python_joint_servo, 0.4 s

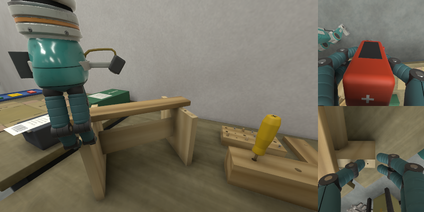R joints 107 15 -81 87 93 -80 -111, 374 136 946, 5 2 -100, -91 -42 -6, 20, tips 0 -19 146, 12 18 146, -12 18 147. L joints 100 142 -74 119 -65 106 59, 166 527 1134, -2 1 -100, 54 84 -1, 35, tips 0 25 144, 12 -27 146, -12 -27 146. Torso joints 477. Base. Head 0 22. Camera 200 0 1068, 93 0 -37, 0 -100 0
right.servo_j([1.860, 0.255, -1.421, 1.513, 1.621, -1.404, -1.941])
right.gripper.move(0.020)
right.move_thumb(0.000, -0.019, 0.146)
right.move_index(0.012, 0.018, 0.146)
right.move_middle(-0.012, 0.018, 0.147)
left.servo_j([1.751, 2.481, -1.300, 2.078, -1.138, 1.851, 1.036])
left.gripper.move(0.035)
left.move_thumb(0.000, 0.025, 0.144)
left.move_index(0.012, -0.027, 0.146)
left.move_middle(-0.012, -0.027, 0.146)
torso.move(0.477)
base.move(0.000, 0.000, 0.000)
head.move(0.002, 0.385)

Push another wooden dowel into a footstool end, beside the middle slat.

right.servo_j([1.862, 0.248, -1.415, 1.493, 1.638, -1.424, -1.958])
right.gripper.move(0.030)
right.move_thumb(0.000, -0.028, 0.149)
left.servo_j([1.752, 2.481, -1.295, 2.076, -1.135, 1.855, 1.036])
left.gripper.move(0.020)
left.move_thumb(0.000, -0.019, 0.118)
left.move_index(0.012, 0.013, 0.126)
left.move_middle(-0.012, 0.012, 0.129)
